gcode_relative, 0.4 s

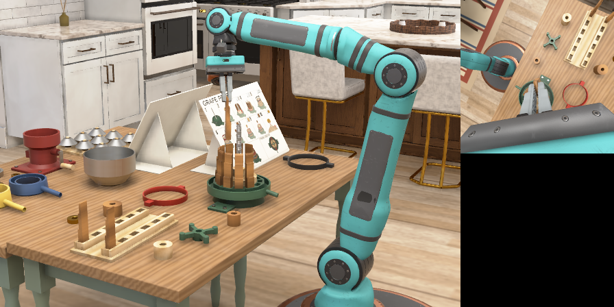R 433 21 355, -17 29 -94, 86 51 0, 6. Camera -358 1987 798, 35 -89 -28, -93 -37 0

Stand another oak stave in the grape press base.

G91 G1 X-39.2 Y-70.1 Z10.5 A-0.3 B0.0 C-25.9 S0.0
